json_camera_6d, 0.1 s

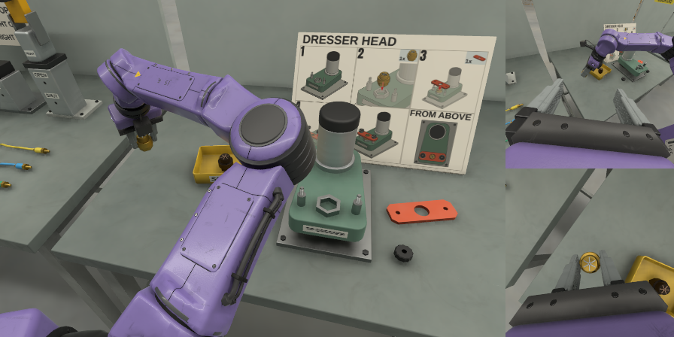R -260 -72 752, -16 44 88, 85 -39 35, 37. L -490 -79 468, 73 -15 66, 63 53 -58, 94. Base. Camera 1391, -7 -74 -67
{"right": {"position": [-0.260, -0.072, 0.752], "rotation": [-0.505, -0.804, 0.313, 0.848, -0.395, 0.354], "gripper": 0.037}, "left": {"position": [-0.490, -0.079, 0.468], "rotation": [0.264, -0.837, -0.480, 0.625, 0.527, -0.575], "gripper": 0.094}, "base": [0.000, 0.000, 0.000]}

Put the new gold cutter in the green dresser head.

{"right": {"position": [-0.253, -0.090, 0.736], "rotation": [-0.457, -0.825, 0.331, 0.878, -0.361, 0.314], "gripper": 0.029}, "left": {"position": [-0.491, -0.079, 0.467], "rotation": [0.265, -0.837, -0.480, 0.626, 0.527, -0.575], "gripper": 0.094}, "base": [0.000, 0.000, 0.000]}
